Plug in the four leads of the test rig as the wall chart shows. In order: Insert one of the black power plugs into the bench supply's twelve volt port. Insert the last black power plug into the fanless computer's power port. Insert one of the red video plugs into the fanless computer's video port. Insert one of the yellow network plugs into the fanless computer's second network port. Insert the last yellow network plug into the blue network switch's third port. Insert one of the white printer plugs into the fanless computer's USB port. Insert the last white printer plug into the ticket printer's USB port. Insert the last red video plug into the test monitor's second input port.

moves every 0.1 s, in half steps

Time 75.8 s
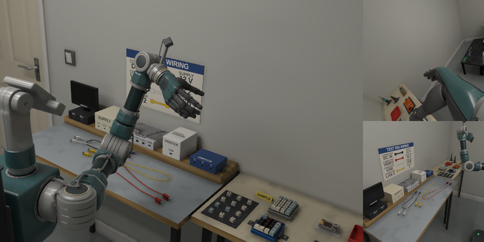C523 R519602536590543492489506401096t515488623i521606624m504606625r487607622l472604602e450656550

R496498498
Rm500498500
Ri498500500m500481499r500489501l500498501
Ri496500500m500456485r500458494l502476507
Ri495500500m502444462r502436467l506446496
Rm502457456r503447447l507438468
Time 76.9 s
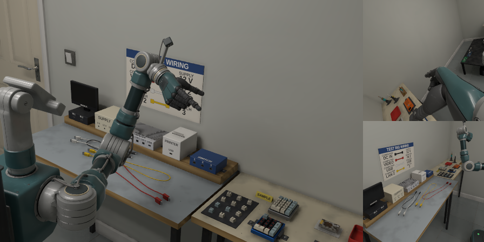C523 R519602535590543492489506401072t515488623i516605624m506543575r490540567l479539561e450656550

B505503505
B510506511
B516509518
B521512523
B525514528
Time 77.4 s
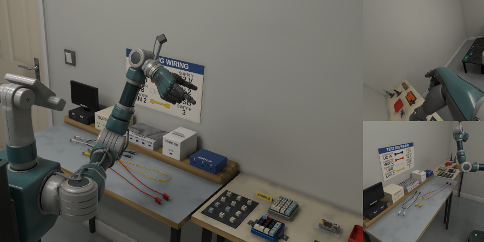C523 R514602551590543497494506400072t515488623i516605624m506544574r490540567l479539560e445656559

B529517533
B533520538
B537523542
B541525546
B544527549
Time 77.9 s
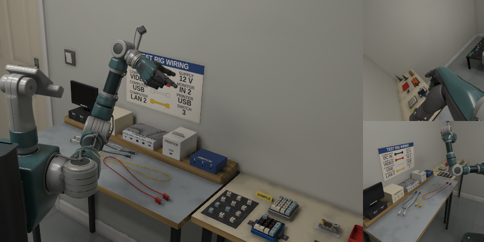C523 R496602590589543511509506401072t515488623i516605624m506544574r490540567l479539560e427656586

B546528552
B548530555
B551532558
B553533560
B554534562
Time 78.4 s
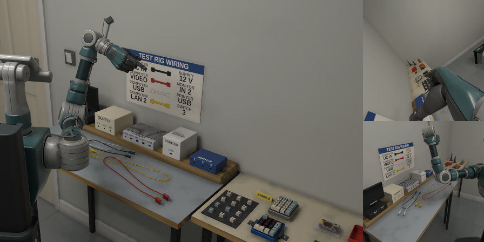C523 R461602640585543530530506405072t515488623i516605624m506544574r490540567l479539560e396656621

B554534563
B554534563
B554534562
B554534561
B553533560
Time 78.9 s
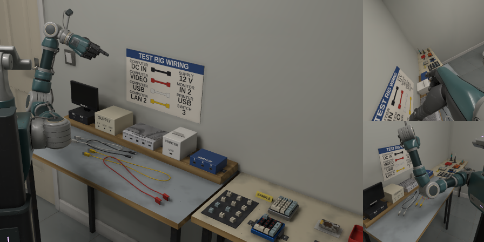C523 R417602680577543547549506413072t515488623i516605624m506544574r490540567l479539560e353656650

B551532559
B549531556
B547529553
B544527550
B541525547
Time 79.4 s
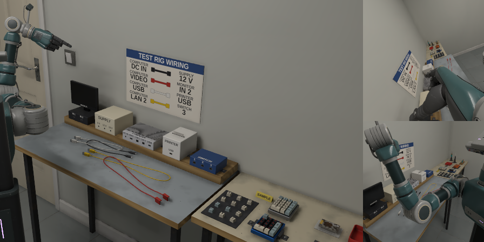C523 R362602711565543562567506426072t515488623i516605624m506544574r490540567l479539560e310656667

B537523543
B534520538
B530517534
B526515529
B521512524
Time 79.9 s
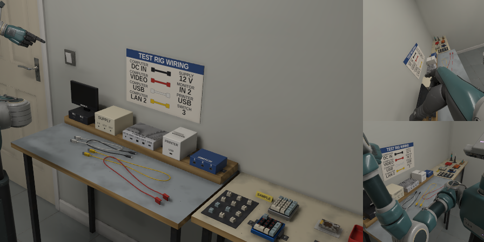C523 R330602723557543570576506435072t515488623i516605624m506544574r490540567l479539560e280656674

B516509518
B511506512
B506504507
hold
hold
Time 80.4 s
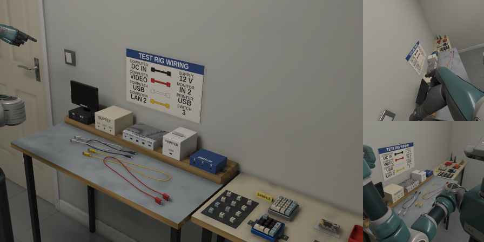C523 R319602726554543572578506438072t515488623i516605624m506544574r490540567l479539560e270656675

R500500498
hold
hold
hold
hold
hold
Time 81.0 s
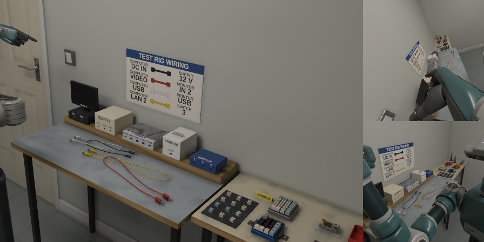C523 R319602726554543572578506438072t515488623i516605624m506544574r490540567l479539560e271656675

R509506491498502502500t500505501i499496501
R519518485496506504500t500510501i499490501e524522526
R536534475492512507500t500511501i500489501e548536551
R552548470491518509500t500511500i500487497e564544562
R564556464489522513500t500511495i500487490e570548557
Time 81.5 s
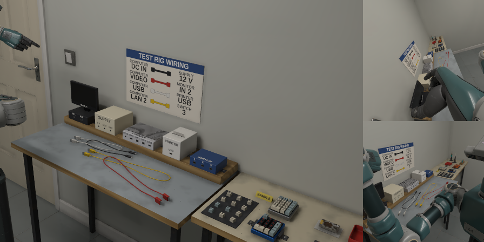C523 R327609722557549565573506432054t515499624i515592625m506544574r490540567l479539560e279663683

R569562459487524515500t500512487i501486483e557544540
R573566455487524515500t500512483i501489485
R573566455489524515500t500509487i501490492e521538507
R573566455489524517500t501511493i501490498e518534505
R573566457487524517500t501511497i501488500
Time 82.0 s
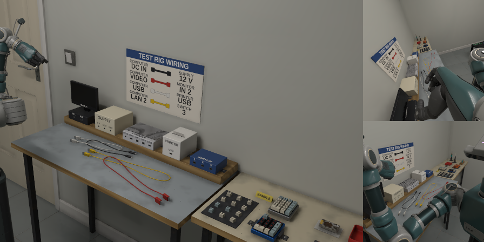C523 R346627711561564546556507417026t516517607i517573608m506544574r490540567l479539560e288673689

R575566457489526517500t502510499i501495500
R575566457489526517500t501508500i501495500
R575566457491524517500t500499500i501497499r500501499
R575566457491524517500t500508496i502486493m500500498r500501498l500501498
R575566457493524519500t500499500i500499500m500500501r500501500l501500500e551528516
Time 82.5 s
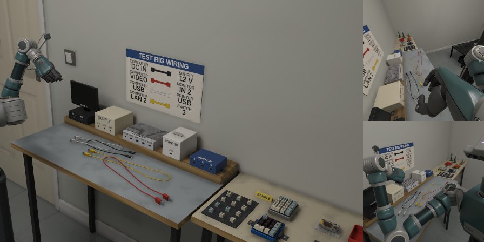C523 R365644701559575528537506407013t517526607i518564607m506544574r490540566l479539559e298682692

R575566457493524519500t500502500m500500501l500500501e549526515
R575566455493524519500t501503499i500500501m500500501r500499500l500500501e529506510
R575566455495524518500t500501500i499503501r500499500e529498512
R573566455497524518500t500500501e539500515
R577566457495524518500e531484518
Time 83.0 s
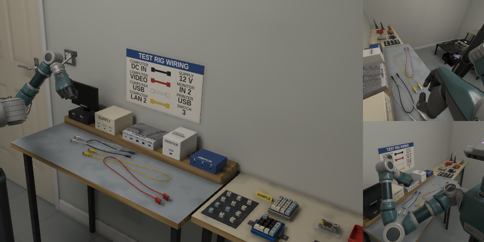C523 R385663689549586511514505401007t518531605i518562607m506544574r490540566l478539559e308684696

R577566457497522520500t500499501e520452523
R575566455499522520500e518432527
R575566455499522518500e540442527
R577568457499522518500e570470525
R579568456499524520500
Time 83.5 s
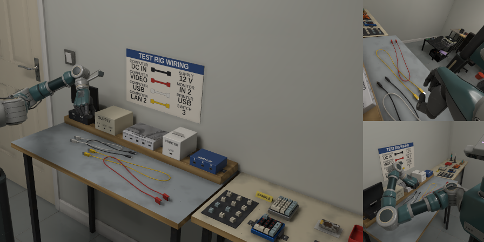C523 R407683676532595500490503400009t517530607i518564608m506544574r490540566l478539559e318672702

R577566457501522520500
R575564455501522518500
R571562455503520516500
R569556457503518516500
R565550461503516514500
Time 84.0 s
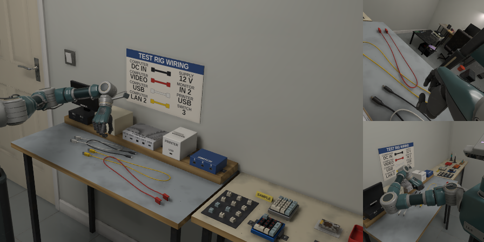C523 R427700665515599496471500404009t517530607i518564608m506544574r490540566l478539559e346670704

R560544464503514512500e591500484
R550538468505512510500
R536526475502510506500
R521516485502506504500
R509506491
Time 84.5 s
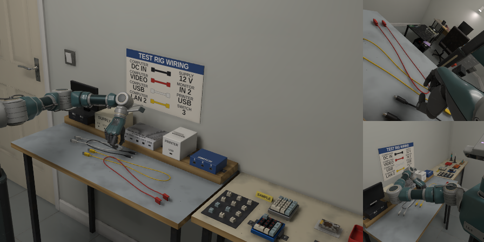C523 R438710658506600497461500408009t517530607i518564608m506544574r490540566l478539559e364669701

hold
hold
R498500500
hold
R502508504
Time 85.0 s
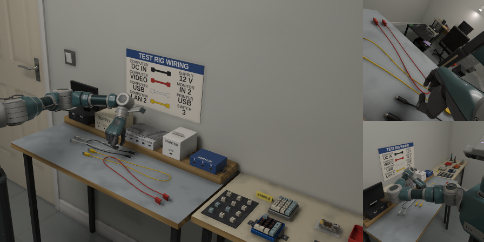C523 R439710658506600497461500408009t517530607i518564608m506544574r490540566l478539559e364668701

R507518510
R513534519500500498500
R516544525
R513544521500498498500
R511538513
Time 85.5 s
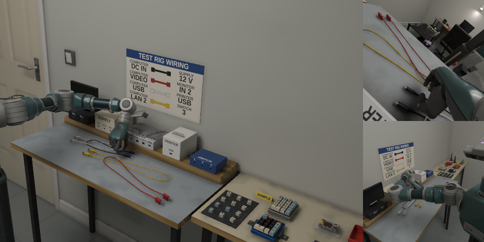C523 R442719664507600497461500408009t517530607i518564608m506544574r490540566l478539559e365670700

R508532505
R504526500
R502518496
R502510496
hold
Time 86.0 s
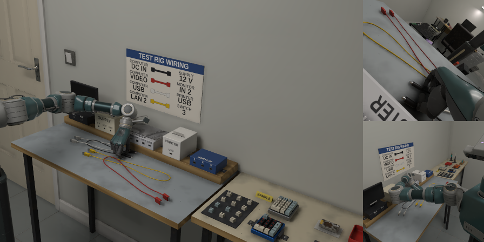C523 R444725664508600497462500408009t517530607i518564608m506544574r490540566l478539559e367671699

hold
R500506498
R498510498
Rt501500500
hold
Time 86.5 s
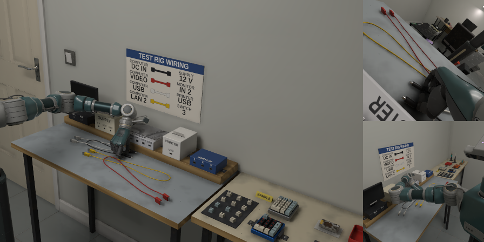C523 R444725664508600497462501408009t517530606i518564607m506544574r490540566l478539559e366671699

Ri500500501
hold
hold
R500506498t501504500i500496501
R500504498t500505500
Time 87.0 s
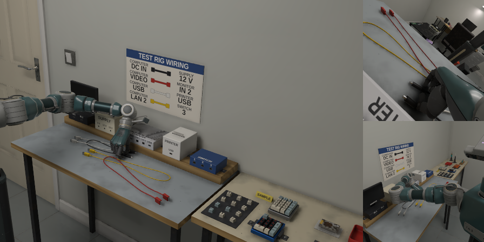C523 R444725664508600497462501408007t517531606i518563607m506544574r490540566l478539559e367671699

R500502500i500496500
Ri501495500m500500501
hold
Rt500501501i500496501
Rt500502501i500496501
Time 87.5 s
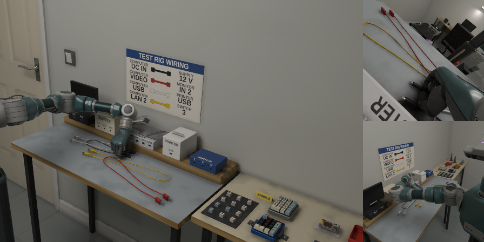C523 R444725664508600497462500408000t517535606i519557607m506543574r490540566l478539559e367671699

Ri500496501
Rt501502500i501495500
R498504498500500500500t501499500i500499500
R498500498t502512493i502488493m500500498r500501499l501500499
R500496500t504523483i505479483m500500497r500500497l501500497
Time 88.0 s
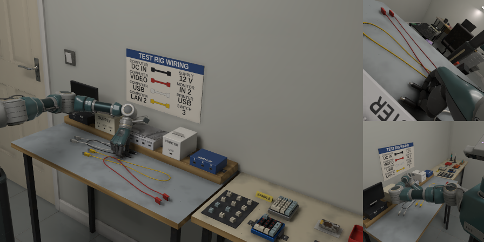C523 R444725664508600497462500408000t518538606i520553607m506543574r490540565l479539559e367671699

R500480498t505530475i506473475m500500497e504502498
R498462496t505529476m500500497r500500497
R498442496t505529477m500500497r500500497l501500498
R498426498t505525481i506476480m500500497l501500498
R498420496t504522484i505478483m500500497r500500497l500500498
